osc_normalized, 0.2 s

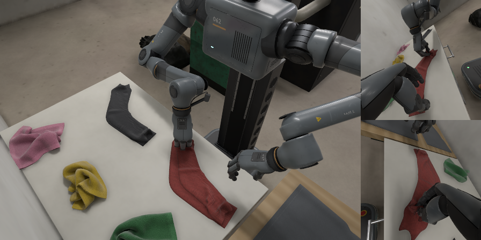R 394 43 165, -21 -19 -96, 69 66 -28, 0, tips 16 47 120, 25 59 124, 6 61 125, -13 54 121. L 398 307 243, 0 0 -100, -37 93 0, 43, tips 16 -17 124, 26 -76 125, 6 -77 125, -15 -77 121. Base. Camera 840 459 953, -47 -48 -74, -71 71 0

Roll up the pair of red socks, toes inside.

[0.040, 0.035, 0.007, -0.132, 0.135, 0.000, 1.00, 0.000, 0.000, 0.000, 0.000, 0.000, 0.000, 0.000, 0.000, 0.000, 0.000, 0.000, 0.000, 0.000, 0.000, 0.000, 0.000, 0.000, 0.000, 0.10, 0.000, 0.000, 0.000, 0.000, 0.000, 0.000, 0.000, 0.000, 0.000, 0.000, 0.000, 0.000, 0.000, 0.000, 0.000]
